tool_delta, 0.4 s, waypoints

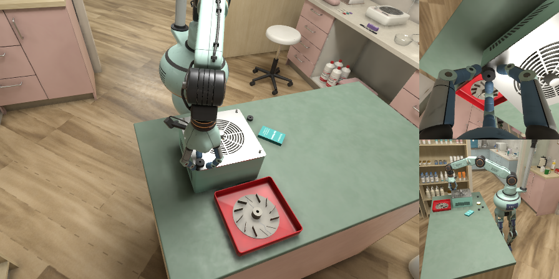R 14 555 423, 0 100 0, 77 0 64, 32, tips 0 -25 146, 21 12 147, -21 12 146. Base. Camera 1560, 5 74 67, 100 -7 0

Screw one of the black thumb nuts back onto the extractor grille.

R500500500501500431475t500507500i494496500m507496500 B500500500
